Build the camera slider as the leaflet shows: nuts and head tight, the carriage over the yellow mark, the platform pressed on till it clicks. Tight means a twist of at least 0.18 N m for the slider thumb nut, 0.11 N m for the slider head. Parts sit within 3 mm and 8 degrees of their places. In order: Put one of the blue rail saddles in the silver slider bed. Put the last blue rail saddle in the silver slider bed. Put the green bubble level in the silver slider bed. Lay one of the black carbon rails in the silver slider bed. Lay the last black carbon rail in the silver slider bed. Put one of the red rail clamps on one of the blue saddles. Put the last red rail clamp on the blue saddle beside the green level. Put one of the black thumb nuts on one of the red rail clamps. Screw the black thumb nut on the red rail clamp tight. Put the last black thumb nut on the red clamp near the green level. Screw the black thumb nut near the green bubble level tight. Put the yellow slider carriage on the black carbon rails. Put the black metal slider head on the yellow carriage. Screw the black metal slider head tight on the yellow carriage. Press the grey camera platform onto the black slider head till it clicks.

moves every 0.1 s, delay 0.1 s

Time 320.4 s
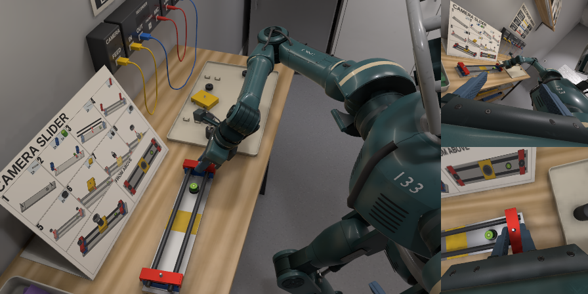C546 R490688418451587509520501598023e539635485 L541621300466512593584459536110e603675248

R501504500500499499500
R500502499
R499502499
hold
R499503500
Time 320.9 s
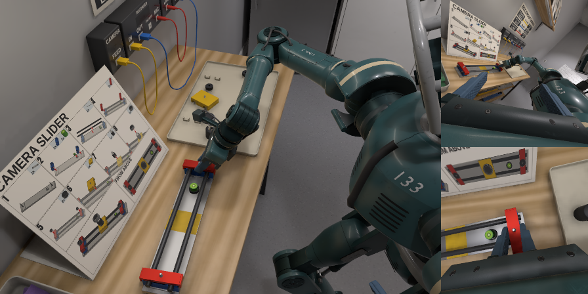C546 R490688418452587509519500598023e538635485 L541621300466512593584459536110e603675248

R495503500
hold
R498504500
R498503501
hold
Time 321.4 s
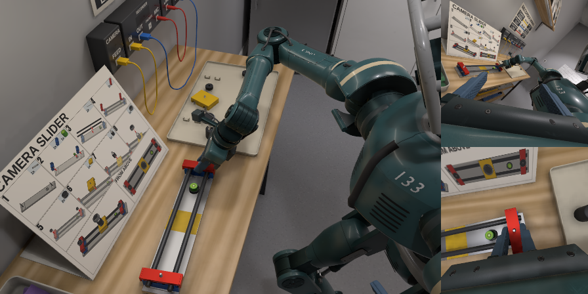C546 R489688418452587509519500598023e538635485 L541621300466512593584459536110e604675248

R499504501
hold
R499503501500500499500
R499502502
R500501502
R500500501
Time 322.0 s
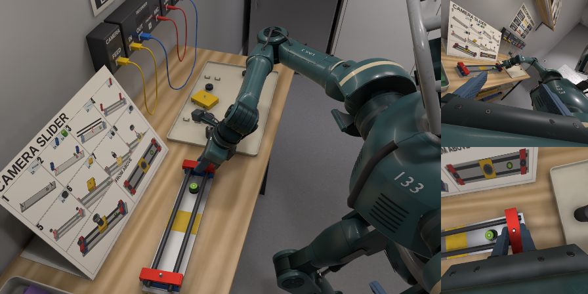C546 R489688418452588508518500598023e538635485 L541621300466512593584459536110e604675248

R501501501
R501502500
R501503500
R501504499
R502504499
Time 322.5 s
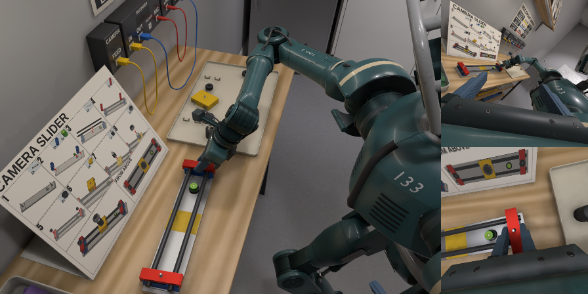C546 R489688418452587509519500598023e539635485 L541621300466512593584459536110e603675248

R503504498
R503504496
R503504496
R503504496
R503504495
